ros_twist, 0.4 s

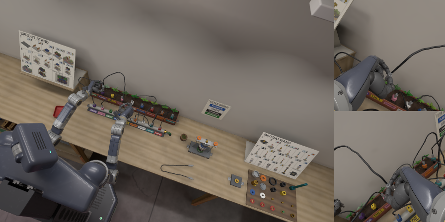R 619 -110 256, 67 65 -37, 71 -70 7, 2, tips 18 34 106, 19 56 108, 6 45 62, -10 43 56, -22 42 51. L 684 67 281, 56 -71 -43, -81 -58 -10, 2, tips 18 -34 106, 19 -56 109, 7 -45 63, -10 -43 56, -22 -41 51. Base. Camera -71 -465 1471, 53 4 -85, 31 -94 15

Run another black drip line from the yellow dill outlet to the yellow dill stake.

right_twist: {linear: {x: 0.062, y: -0.022, z: -0.152}, angular: {x: 0.07, y: 0.08, z: -0.37}}
right_gripper: {position: 0.000}
right_thumb: {thumb_x: 0.000, thumb_y: 0.000, thumb_z: 0.000}
right_index: {index_x: 0.000, index_y: 0.000, index_z: 0.000}
right_middle: {middle_x: 0.000, middle_y: 0.000, middle_z: 0.000}
right_ring: {ring_x: 0.000, ring_y: 0.000, ring_z: 0.000}
right_little: {little_x: 0.000, little_y: 0.000, little_z: 0.000}
left_twist: {linear: {x: 0.138, y: -0.055, z: -0.044}, angular: {x: -0.14, y: 0.07, z: 0.53}}
left_gripper: {position: 0.000}
left_thumb: {thumb_x: 0.000, thumb_y: 0.000, thumb_z: 0.000}
left_index: {index_x: 0.000, index_y: 0.000, index_z: 0.000}
left_middle: {middle_x: 0.000, middle_y: 0.000, middle_z: 0.000}
left_ring: {ring_x: 0.000, ring_y: 0.000, ring_z: 0.000}
left_little: {little_x: 0.000, little_y: 0.000, little_z: 0.000}
cmd_vel: {linear: {x: 0.000, y: 0.000}, angular: {z: 0.000}}
